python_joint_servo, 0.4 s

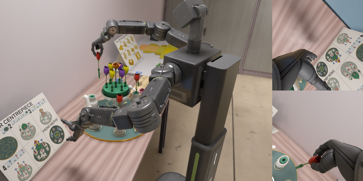R joints 107 -1 -98 54 87 -63 37, 641 94 344, -1 -1 -100, 92 38 -1, 18, tips 12 22 104, 20 51 106, 5 54 105, -8 35 49, -18 34 45. L joints 83 119 -109 122 60 -29 -152, 359 543 165, 96 17 -22, 21 3 98, 81, tips 13 12 103, 17 -91 104, 4 -92 105, -11 -92 102, -23 -90 84. Torso joints 755. Base. Camera -456 1015 864, 57 -67 -48, -75 -66 3
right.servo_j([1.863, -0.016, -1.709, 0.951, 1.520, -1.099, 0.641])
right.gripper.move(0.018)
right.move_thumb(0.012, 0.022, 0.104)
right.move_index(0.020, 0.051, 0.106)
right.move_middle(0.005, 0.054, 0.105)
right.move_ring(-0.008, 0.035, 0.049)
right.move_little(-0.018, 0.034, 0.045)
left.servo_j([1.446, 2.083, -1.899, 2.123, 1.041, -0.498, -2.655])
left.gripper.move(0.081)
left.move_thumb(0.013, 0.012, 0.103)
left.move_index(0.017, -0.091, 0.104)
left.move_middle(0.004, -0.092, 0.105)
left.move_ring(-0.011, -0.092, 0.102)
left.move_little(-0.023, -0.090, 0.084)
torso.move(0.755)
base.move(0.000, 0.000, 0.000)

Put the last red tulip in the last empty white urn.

right.servo_j([1.685, -0.203, -1.659, 0.819, 1.310, -1.061, 0.733])
right.gripper.move(0.003)
right.move_thumb(0.013, 0.029, 0.103)
right.move_index(0.019, 0.048, 0.105)
right.move_middle(0.005, 0.052, 0.104)
right.move_ring(-0.008, 0.035, 0.050)
left.servo_j([1.445, 2.084, -1.897, 2.126, 1.041, -0.500, -2.655])
left.move_middle(0.004, -0.091, 0.105)
left.move_ring(-0.010, -0.092, 0.101)
left.move_little(-0.023, -0.090, 0.085)
